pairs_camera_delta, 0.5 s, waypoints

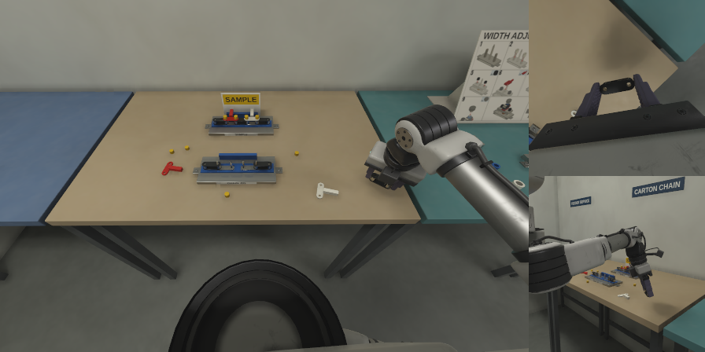R 310 9 548, 20 38 90, 80 46 -38, 56. Camera 504, 0 -62 -78

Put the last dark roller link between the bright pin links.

position x=-188 y=-41 z=+16 rotation rx=+0.4 ry=-12.0 rz=-14.9 grip=-10
